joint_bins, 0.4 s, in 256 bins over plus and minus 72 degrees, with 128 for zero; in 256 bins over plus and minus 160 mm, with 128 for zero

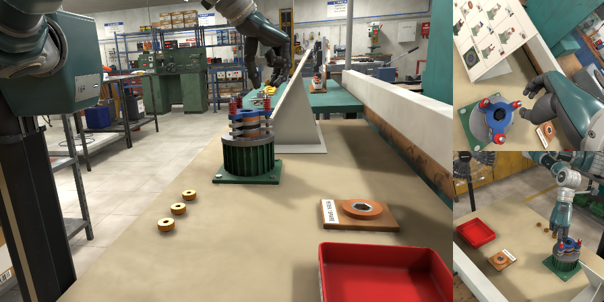R joints 111 47 -99 113 80 -63 46, 531 -63 207, -1 0 -100, 90 43 -1, 26, tips 15 26 125, 24 67 125, 6 67 125, -10 40 66, -21 39 60. Torso joints 610. Base. Camera 484 -772 264, -6 96 -28, 100 5 -7

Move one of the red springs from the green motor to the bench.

121 129 125 131 118 133 132 58 128 131 129 128 126 128 128 126 128 128 128 128 128 128 128 128 128 128 128
